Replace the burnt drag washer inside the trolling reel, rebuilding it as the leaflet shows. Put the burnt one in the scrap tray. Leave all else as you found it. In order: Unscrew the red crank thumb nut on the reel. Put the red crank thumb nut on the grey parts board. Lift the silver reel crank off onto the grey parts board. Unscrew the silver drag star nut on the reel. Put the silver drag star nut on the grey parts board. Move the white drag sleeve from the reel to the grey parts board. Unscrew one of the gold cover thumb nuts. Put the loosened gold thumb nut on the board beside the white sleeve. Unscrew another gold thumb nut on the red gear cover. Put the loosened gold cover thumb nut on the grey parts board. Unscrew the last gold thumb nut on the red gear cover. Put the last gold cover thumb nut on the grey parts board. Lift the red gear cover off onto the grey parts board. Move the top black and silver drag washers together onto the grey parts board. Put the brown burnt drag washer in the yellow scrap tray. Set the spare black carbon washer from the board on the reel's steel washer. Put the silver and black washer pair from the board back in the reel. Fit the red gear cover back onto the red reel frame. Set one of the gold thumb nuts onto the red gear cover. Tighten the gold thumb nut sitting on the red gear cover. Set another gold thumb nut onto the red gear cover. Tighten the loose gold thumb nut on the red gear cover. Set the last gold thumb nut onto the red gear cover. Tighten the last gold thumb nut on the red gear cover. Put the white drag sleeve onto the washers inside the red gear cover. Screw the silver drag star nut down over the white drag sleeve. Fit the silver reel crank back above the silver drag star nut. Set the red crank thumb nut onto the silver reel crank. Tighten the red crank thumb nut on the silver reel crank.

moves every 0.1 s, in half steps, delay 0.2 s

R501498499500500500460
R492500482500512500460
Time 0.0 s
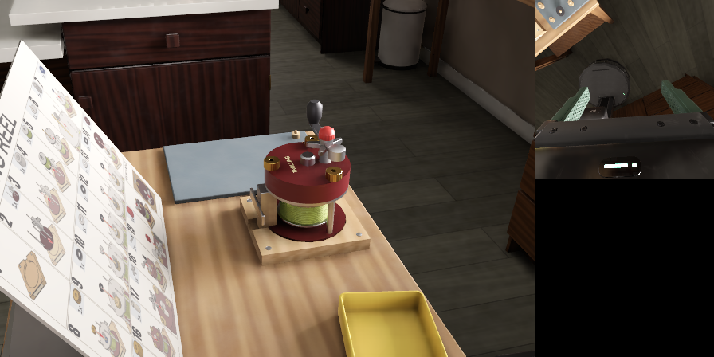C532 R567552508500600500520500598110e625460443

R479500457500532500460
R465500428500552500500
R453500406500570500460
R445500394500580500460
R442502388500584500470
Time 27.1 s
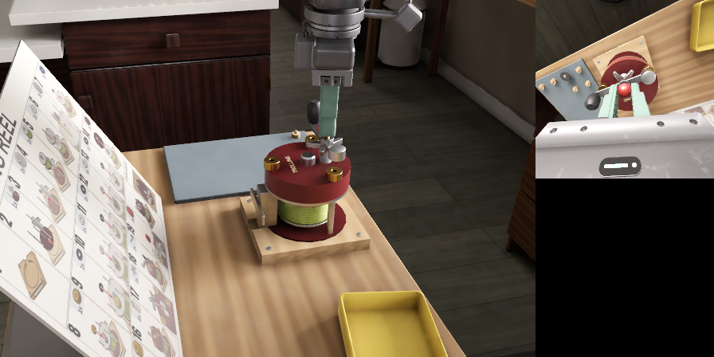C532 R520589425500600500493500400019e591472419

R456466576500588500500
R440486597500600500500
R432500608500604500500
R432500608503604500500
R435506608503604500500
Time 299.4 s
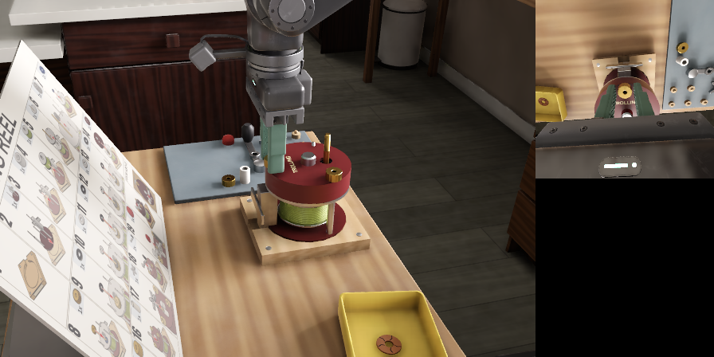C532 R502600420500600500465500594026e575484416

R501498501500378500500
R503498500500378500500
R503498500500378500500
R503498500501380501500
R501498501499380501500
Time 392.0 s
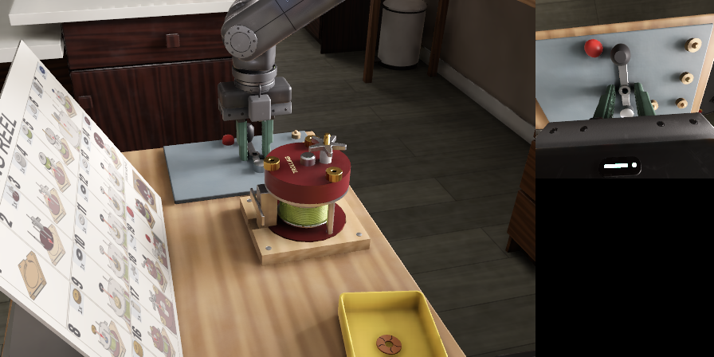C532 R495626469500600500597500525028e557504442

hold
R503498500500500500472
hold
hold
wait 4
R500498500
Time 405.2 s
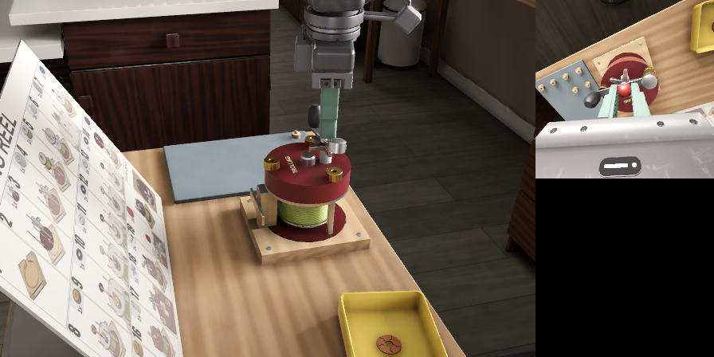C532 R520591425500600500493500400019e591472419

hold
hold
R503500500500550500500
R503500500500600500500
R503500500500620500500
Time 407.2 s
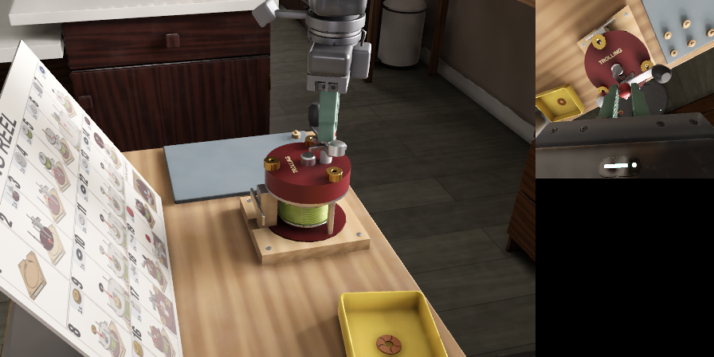C532 R520591425500600500541500591019e590472419

R501500501500622500500
R501500501501620501500
R501500501501620501500
R501500501500622500500
R501500501500622500500
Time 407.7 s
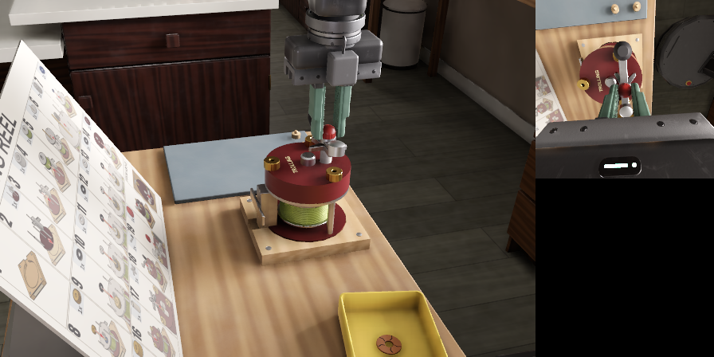C532 R520591425500600500600500503019e590472419

R503500500500622500500
R503500500501622501500
R501500501501614501500
R501500501500572500500
hold
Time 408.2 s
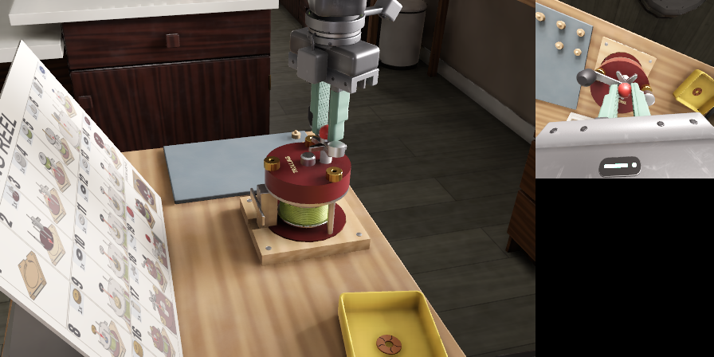C532 R520591425500600500556500417019e590472419

R501500501500504500500
hold
R503500500500500500510
R503500500500500500507
hold
hold
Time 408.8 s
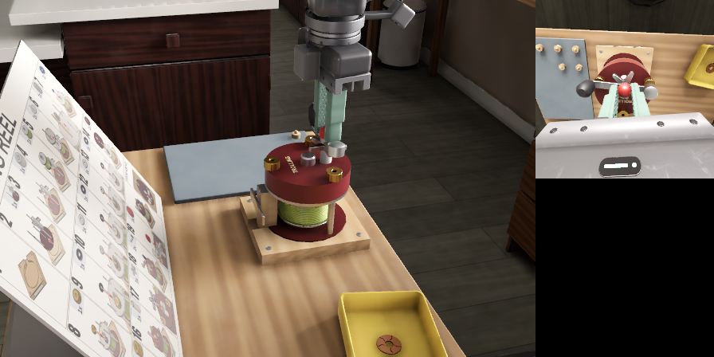C532 R520591425500600500537500407019e590472419

R501498501500492500500
R501498501499450501500
R501498501499406501500
R503498500500384500500
R503498500500378500500
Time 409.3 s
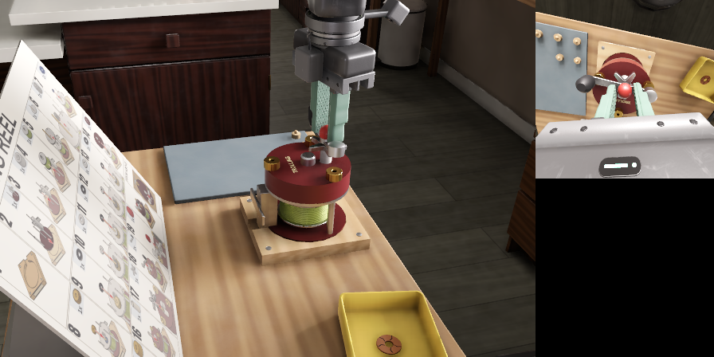C532 R520592425500600500567500425026e590472419

R503498500500378500500
R501498501500378500500
R501498501500378500500
R501498501500378500500
R503498500499378501500
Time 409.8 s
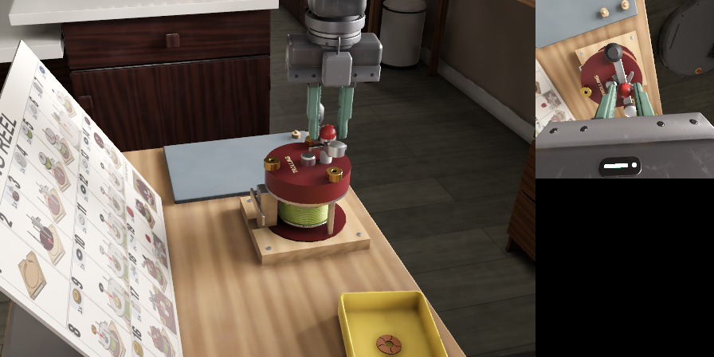C532 R520591425500600500599500517026e590472419

R503498500499378501500
R503498500500380500500
R503500500500380500500
R501500501500378500500
R501498501500378500500
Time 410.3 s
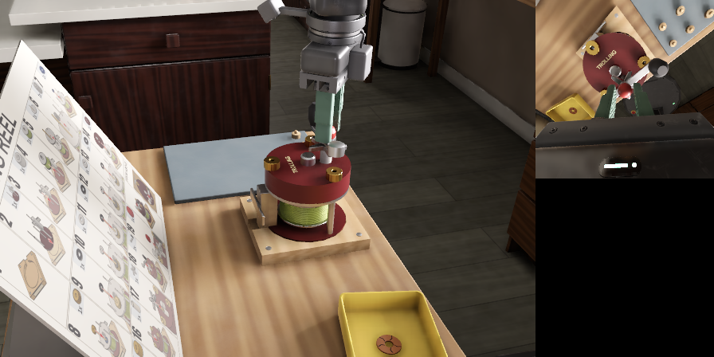C532 R520591424500600500517500599026e590472419

R503498500500378500500
R503498500500378500500
R503498500501378501500
R501498501501378501500
R501498501500378500500
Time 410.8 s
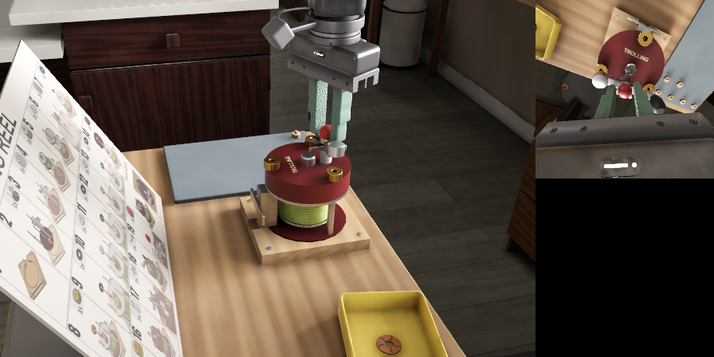C532 R520591425500600500425500566026e590472419

R501498501500380500500
R503498500500380500500
R503498500500378500500
R503498500500378500500
R503498503500378500500
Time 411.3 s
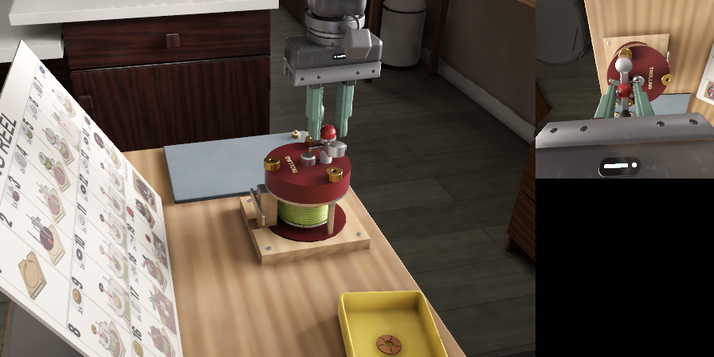C532 R520591425500600500413500451026e590472419

R503498503500378500500
R503498500500386500500
R503498500500428500500
hold
hold
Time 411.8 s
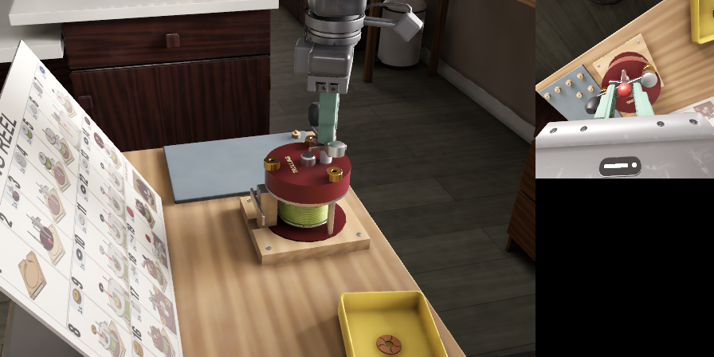C532 R520591425500600501492501400026e590472419

hold
R503500500499500501474
hold
R501498501
hold
hold
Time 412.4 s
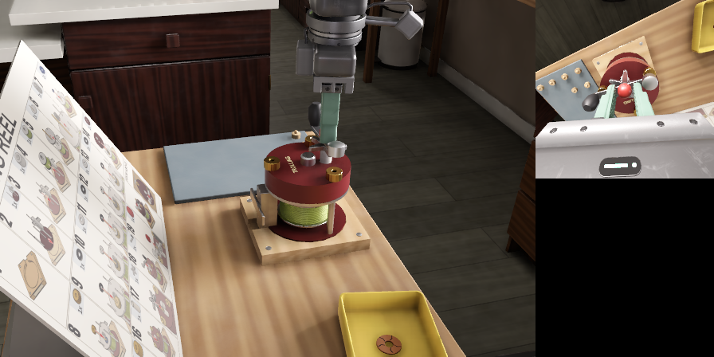C532 R520591425500600500494500400026e591472419

hold
R501498501500526500500
R501498501500574500500
R501498501500610500500
R501498501500620500500
R501498501500622500500
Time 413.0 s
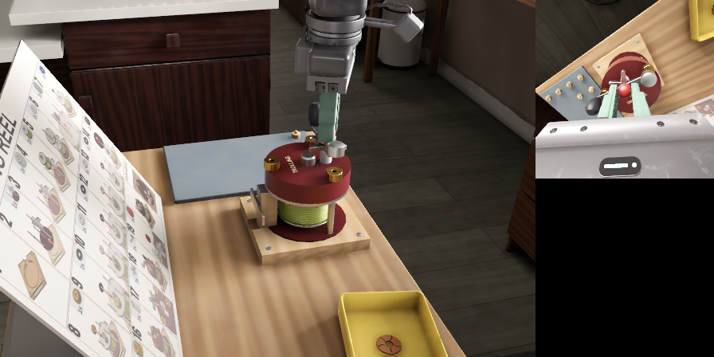C532 R520591425500600500459500409020e590472419

R501498501500622500500
R501498501500622500500
R501498501500622500500
R501498501500622500500
R501498501500622500500
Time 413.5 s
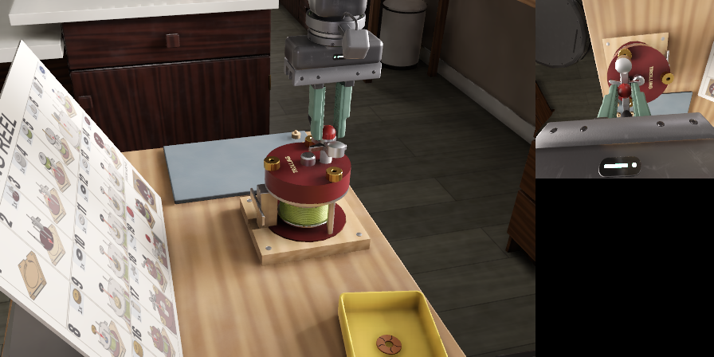C532 R520591425500600500400500497020e590472419

R501498501500620500500
R503498500500620500500
R503498500500622500500
R503498500500622500500
R503498500500622500500
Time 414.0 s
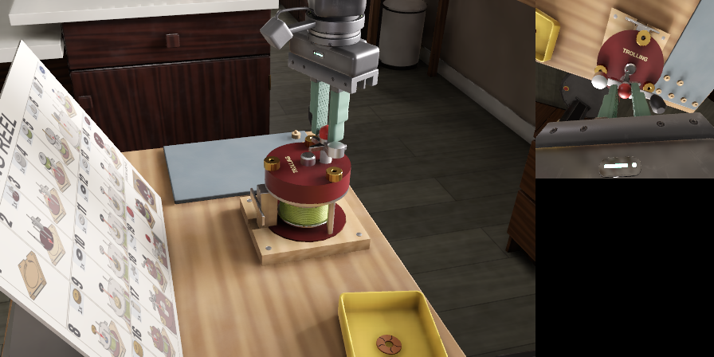C532 R520592425500600500454500589020e590472419

R503498500500622500500
R503498500500622500500
R503498500500622500500
R503498500500622500500
R503498500500622500500
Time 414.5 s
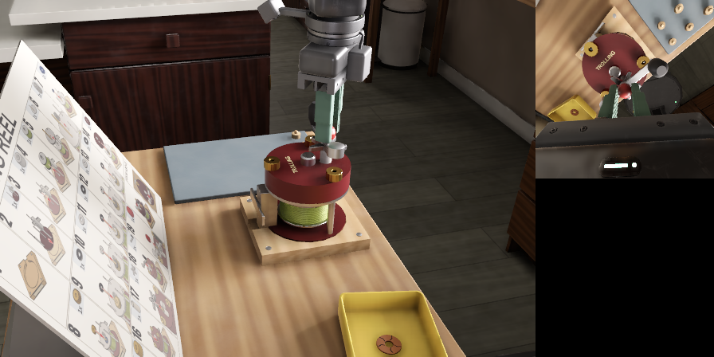C532 R520592425500600500551500586020e590472419

R503498500500622500500
R503498500500622500500
R503498500500622500500
R503498500500620500500
R503498500500620500500
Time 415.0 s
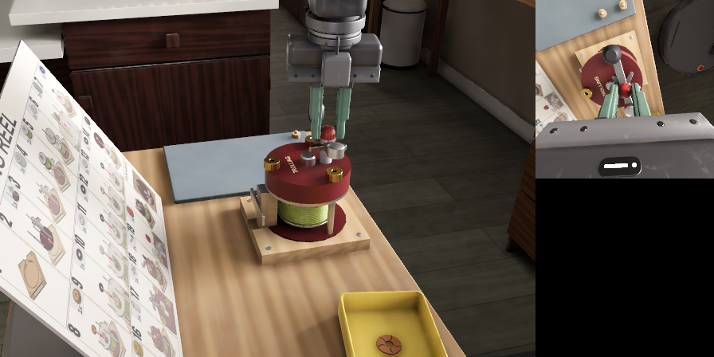C532 R520592425500600500600500491020e590472419

R503498500500622500500
R501498501500596500500
R500498500500548500500
hold
hold
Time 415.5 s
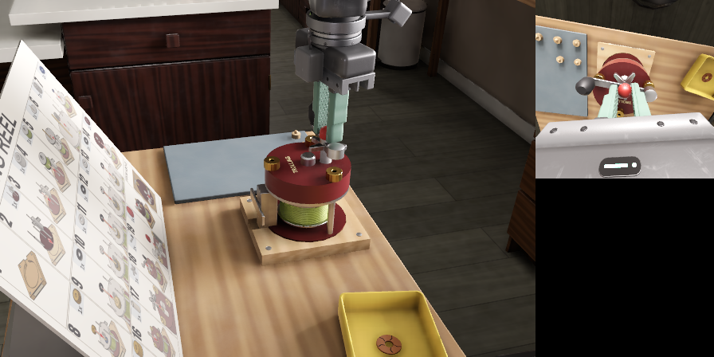C532 R520592425500600500538500408020e590472419

R501498501500500500510
R501498501500500500506
hold
hold
R503498500500490500500
R503498500500448500500
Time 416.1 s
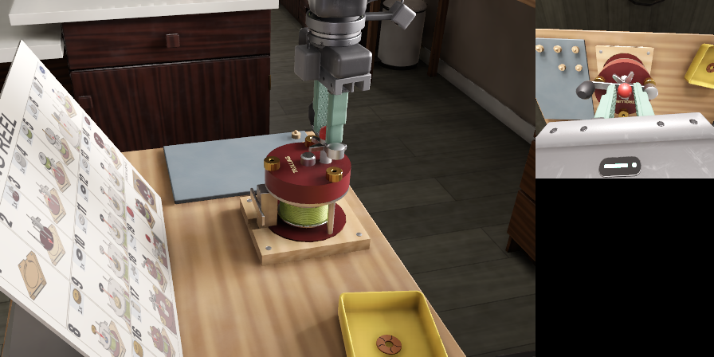C532 R520592425500600500536500407026e590472419

R503498500500404500500
R503500500500384500500
R503500500500380500500
R501498501500378500500
R501498501500378500500
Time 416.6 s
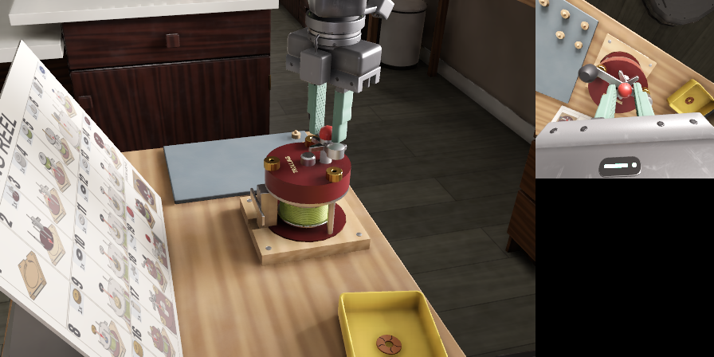C532 R520592425500600500588500452026e590472419

R501498501500378500500
R503498500500378500500
R503498500500380500500
R503498500500380500500
R501498501500378500500
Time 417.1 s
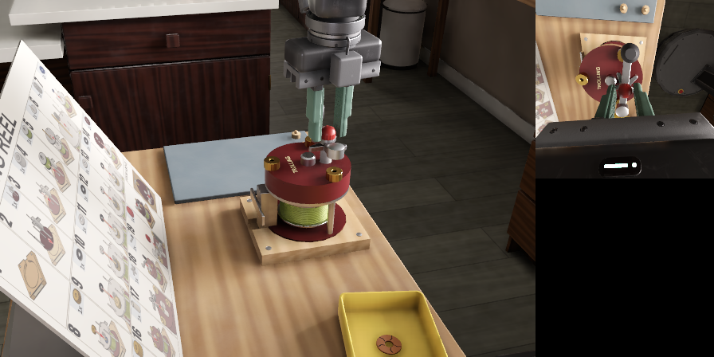C532 R520592425500600500581500558026e590472419

R501498501500378500500
R503500500500378500500
R503500500500378500500
R503498500500378500500
R501498501500378500500
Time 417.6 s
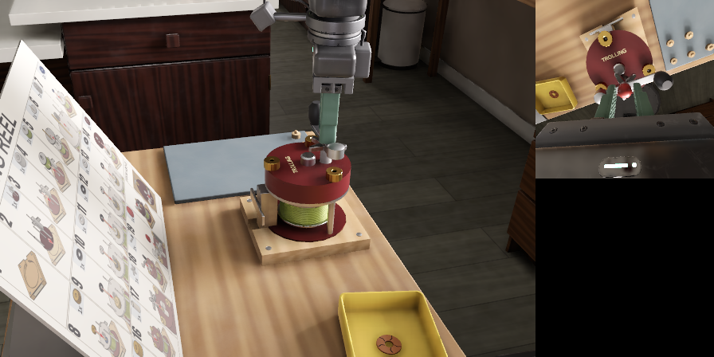C532 R520592425500600500483500599026e590472419

R501498501500378500500
R503498500500380500500
R503498500500380500500
R503498500500378500500
R501498501500378500500
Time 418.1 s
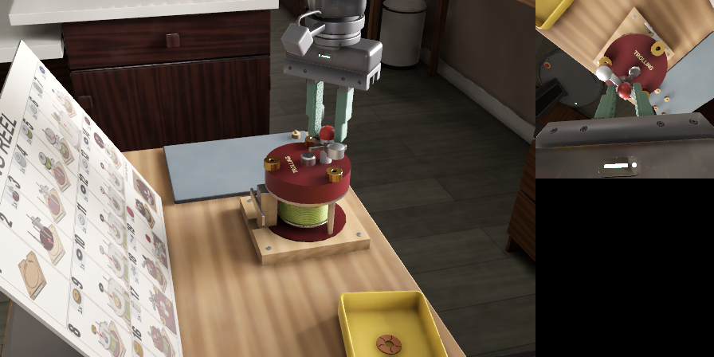C532 R520592425500600500404500528026e590472419

R501498501500378500500
R501498501500378500500
R503498500499378501500
R503498500499378501500
R504498501500388500500
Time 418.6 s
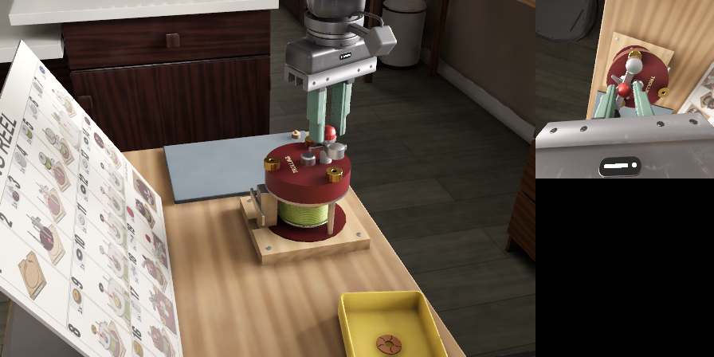C532 R520592425501600500434501425026e590473419

R503500500500430500500
R501500501500474500500
R501498501
hold
R503498500499500501474
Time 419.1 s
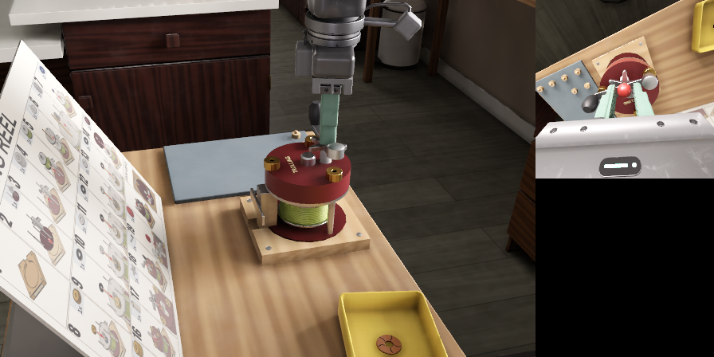C532 R520592425501600500493500400026e590473419

hold
hold
hold
hold
hold
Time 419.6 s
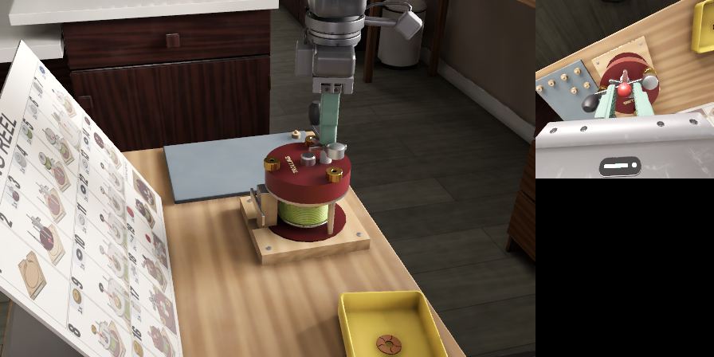C532 R520592425500600500493500400020e590472419

R503498500500508500500
R503498500500550500500
R503498500500594500500
R501498501500616500500
R501498501500622500500
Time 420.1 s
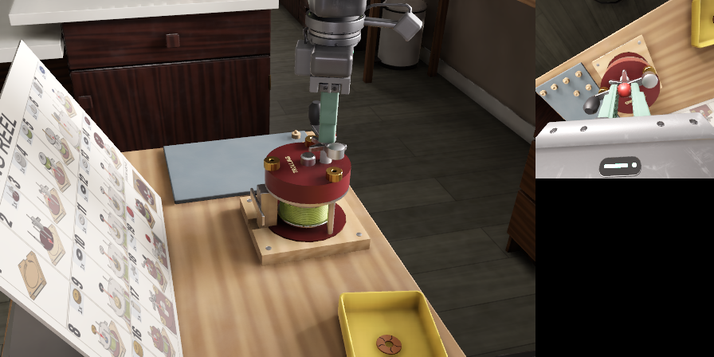C532 R520592425500600500469500405019e590472419

R503498500500622500500
R503498500500622500500
R503498500500622500500
R503498500500622500500
R503498500500622500500
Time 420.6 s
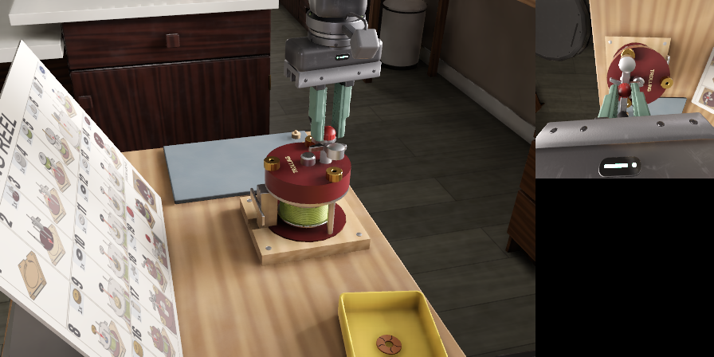C532 R520592425500600500401500486019e590472419

R501498501500622500500
R501498501500622500500
R501498501500622500500
R501498501500620500500
R503498500500620500500
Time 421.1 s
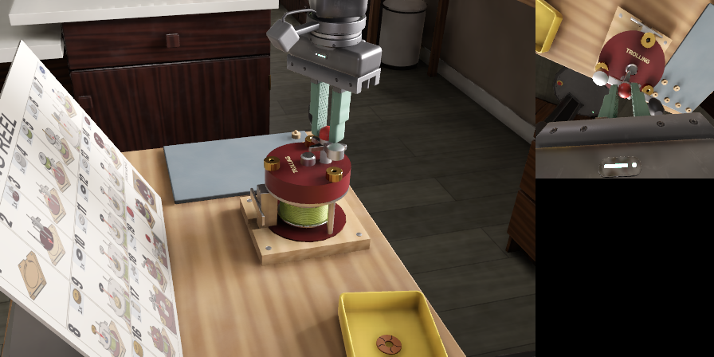C532 R520592425500600500445500583019e590472419

R503498500500622500500
R501498501500622500500
R501498501499622501500
R501498501499622501500
R501498501500622500500
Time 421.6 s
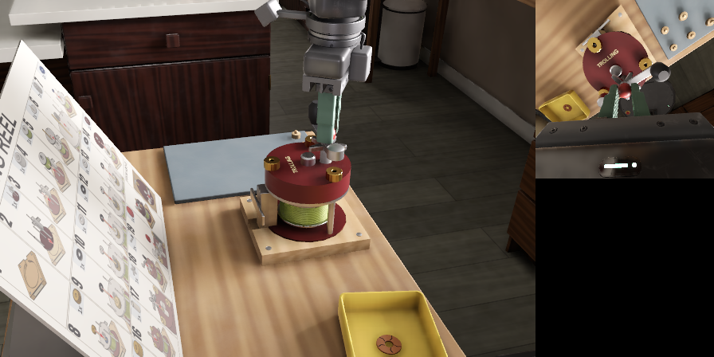C532 R520592425500600500551500586019e590472419

R501498501500622500500
R501498501500622500500
R501498501500622500500
R503498500500622500500
R503498500500622500500
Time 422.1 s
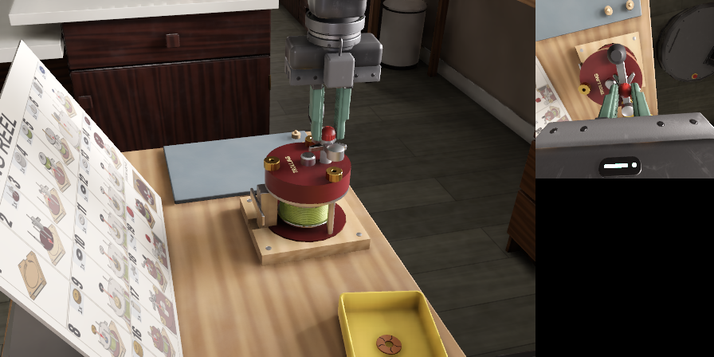C532 R520592425500600500600500491019e590473419

R501498501500622500500
R501498501500612500500
R501498501500572500500
hold
hold
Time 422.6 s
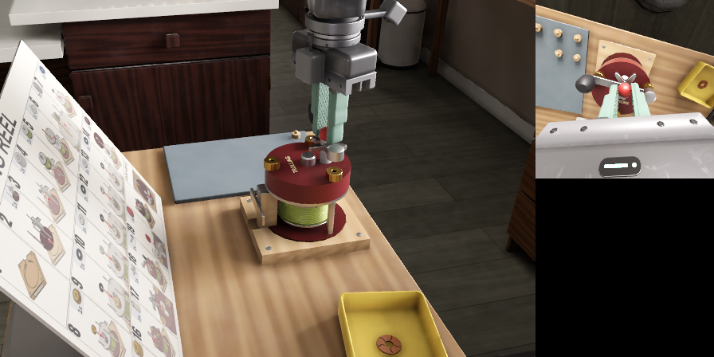C532 R520592425500600500548500412019e590473419

hold
R503498500501500501510
R503498500501500501507
R503498500500500500500
hold
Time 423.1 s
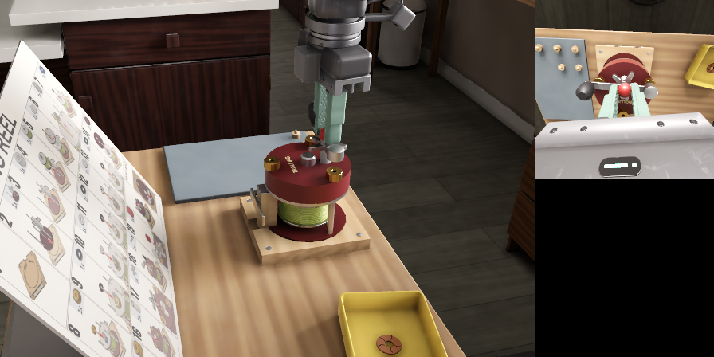C532 R520592425500600500537500407019e590472419

hold
hold
R501498501500474500500
R501498501500430500500
R501500501500398500500
R503500500500388500500
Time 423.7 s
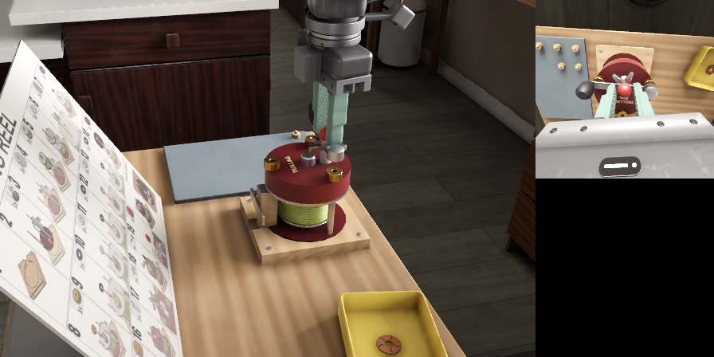C532 R520592425500600500549500413026e590473419

R503498500500386500500
R503498500500386500500
R501498501500386500500
R501498501500386500500
R501498501500386500500
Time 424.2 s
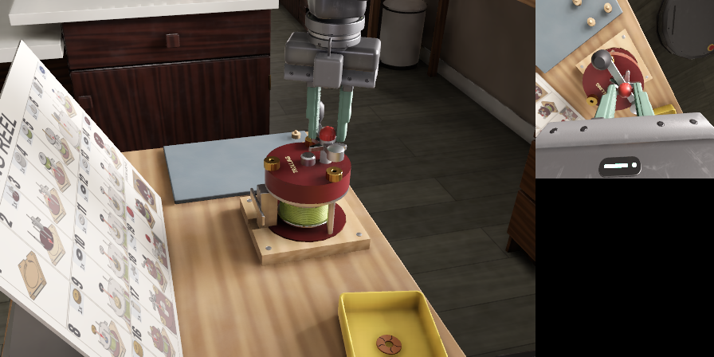C532 R520592425500600501599500488026e590473419

R503498500500386500500
R503498500500386500500
R503498500499386499500
R504498501499388499500
R501500501500388500500
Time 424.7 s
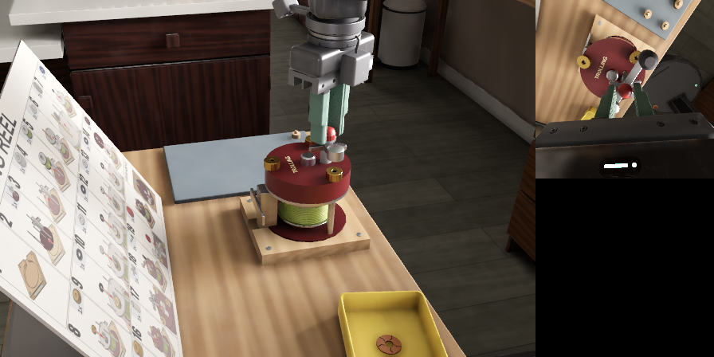C532 R520592425500600500551500586026e590473419

R501498501500386500500
R503498500500386500500
R503498500499410501500
R503498500499456501500
R501498501500488500500
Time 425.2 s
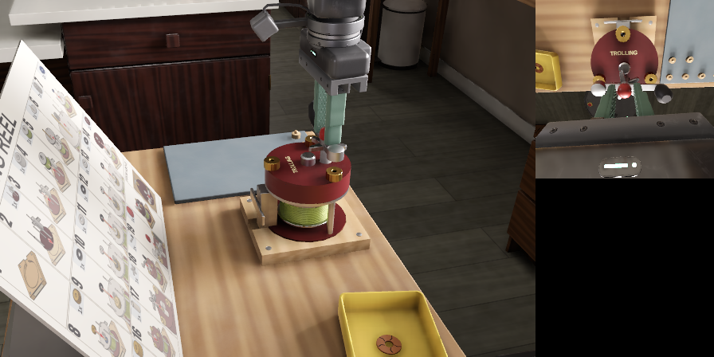C532 R520592425500600500461500592026e590473419

hold
hold
R503498500500502500474
hold
hold
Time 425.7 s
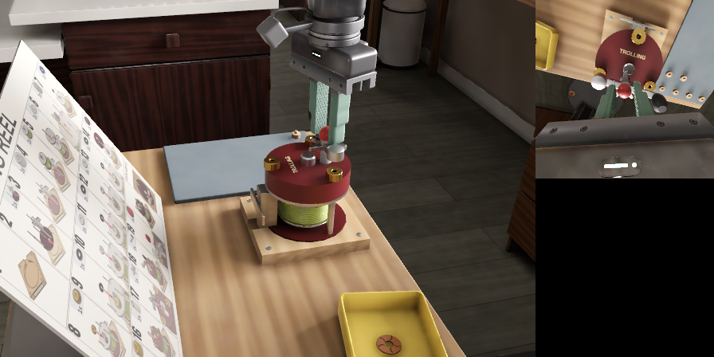C532 R520592425500600500443500582026e590473419

hold
hold
hold
hold
hold
R503500500501522501500
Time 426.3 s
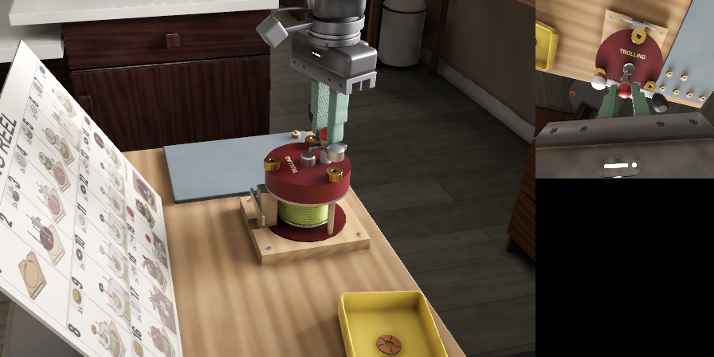C532 R520592425500600500444501583019e590473419

R503500500501564501500
R503500500500594500500
R503500500500602500500
R503500500500604500500
R503500500500604500500
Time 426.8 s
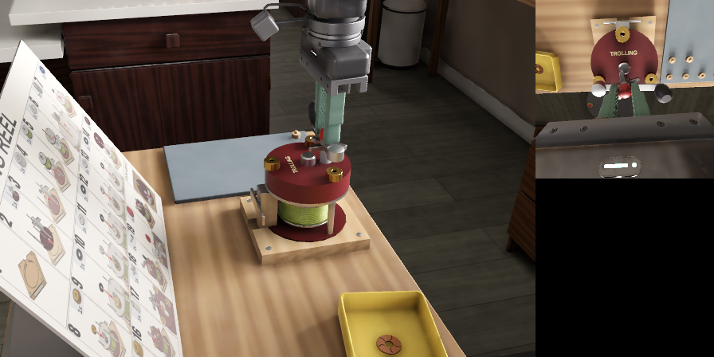C532 R520592425500600500480500598019e590473419

R503500500499604501500
R503500500499604501500
R503500500500604500500
R501500501500606500500
R501500501500604500500
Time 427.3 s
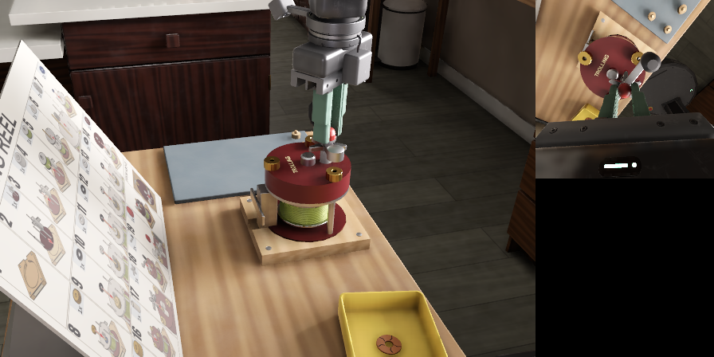C532 R520592425500600500575500566019e590473419

R501500501500600500500
R503498500500590500500
R503498500500580500500
R501498501500558500500
R501498501500528500500
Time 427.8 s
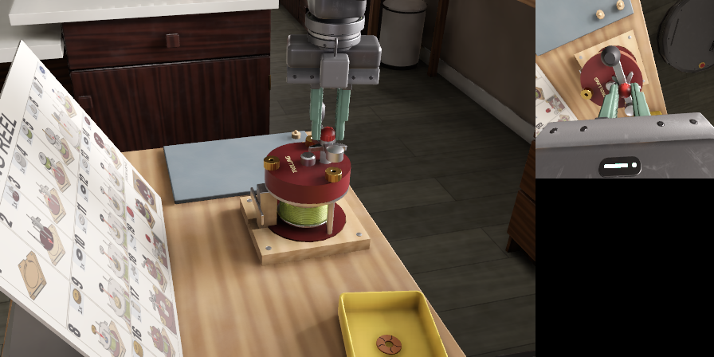C532 R520592425500600500600500491019e590473419

hold
R501498501500504503500
hold
hold
hold
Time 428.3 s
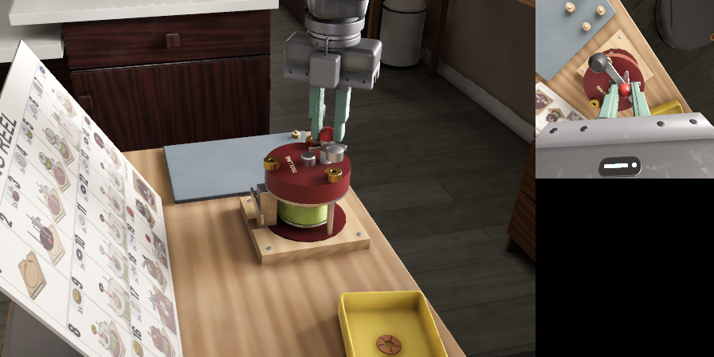C532 R520592425500600500594500466019e590473419

R501498501500502500515
hold
hold
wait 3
R503486500
R503462500
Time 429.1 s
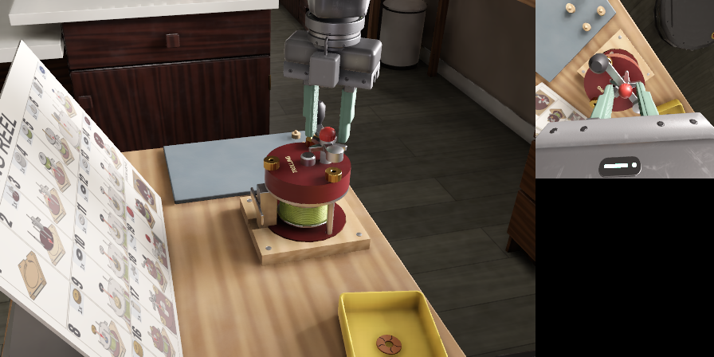C532 R520592425500600500594500465034e590473419

R508440500500482500500
R518430500500450500500
R537436501500426500500
R558452501500414500500
R574468502500408500500
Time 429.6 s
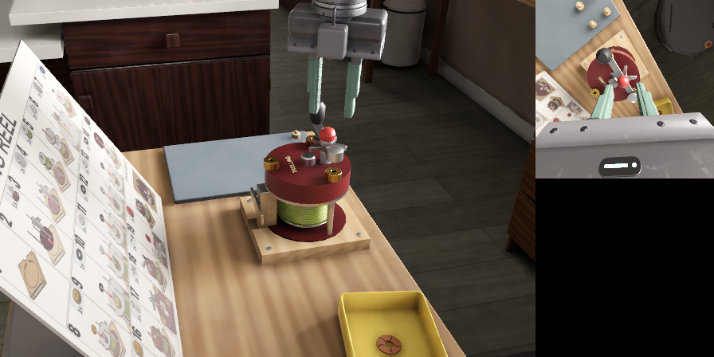C532 R523579425500600500599500489034e601467420

R582482501500406500500
R577490502500414500500
R564494501500428500500
R543498501501452499500
R520500502501478499500
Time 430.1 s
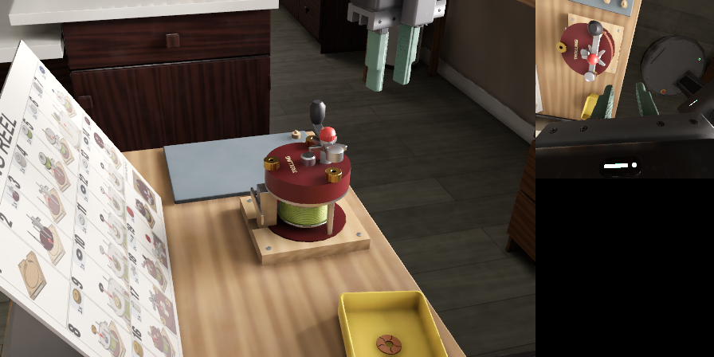C532 R542573425499600500577501564034e619461422

R504500501
hold
hold
hold
hold
